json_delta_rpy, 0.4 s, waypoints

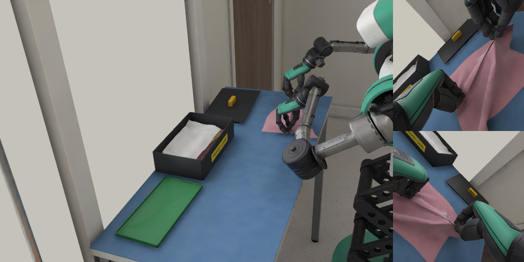R 454 -261 68, 0 0 -100, 96 27 0, 0, tips 14 47 122, 19 57 125, 4 55 124, -12 51 121, -28 54 109. L 438 -97 14, 1 0 -100, -99 15 -1, 0, tips 13 -41 122, 21 -44 123, 3 -48 124, -13 -47 122, -28 -49 109. Base. Camera 112 1360 849, 38 -78 -49, -92 -39 -8

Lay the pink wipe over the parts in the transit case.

{"right": {"position": {"x": 0.3, "y": 0.1, "z": -0.1}, "thumb": {"thumb_x": 4.3, "thumb_y": 21.6, "thumb_z": -11.2}, "index": {"index_x": 0.4, "index_y": -17.2, "index_z": -7.1}, "middle": {"middle_x": 0.1, "middle_y": -5.5, "middle_z": -2.4}, "ring": {"ring_x": 0.0, "ring_y": -0.1, "ring_z": 0.0}, "little": {"little_x": 0.1, "little_y": 0.0, "little_z": 0.0}}, "left": {"position": {"x": -2.0, "y": 0.9, "z": -0.2}, "rotation": {"roll": 0.1, "pitch": 0.1, "yaw": 0.0}, "thumb": {"thumb_x": 5.8, "thumb_y": -25.2, "thumb_z": -12.4}, "index": {"index_x": -2.5, "index_y": 12.8, "index_z": -5.9}, "middle": {"middle_x": 2.0, "middle_y": 8.9, "middle_z": -3.1}, "ring": {"ring_x": 0.0, "ring_y": -0.7, "ring_z": -0.1}, "little": {"little_x": 0.0, "little_y": -0.5, "little_z": 0.0}}}
